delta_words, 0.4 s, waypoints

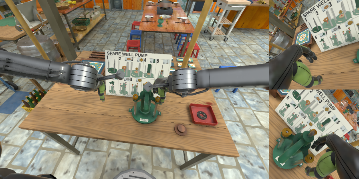R 115 426 343, 1 100 -1, -16 1 99, 55, tips 15 12 124, 24 81 126, 6 82 125, -10 41 66, -22 39 59. L -147 402 341, 0 100 1, 23 1 -97, 46, tips 15 -16 125, 24 -77 125, 7 -77 125, -10 -40 66, -21 -39 60. Base. Camera 633, 0 74 67, 100 0 0

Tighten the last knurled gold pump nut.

R down 11 tipaway 0 close 10t500505500i500495500m500495500r500500500l500500500 L right 0 tipaway 0 open 1t500500500i500500500m500500500l501500500 B500500500
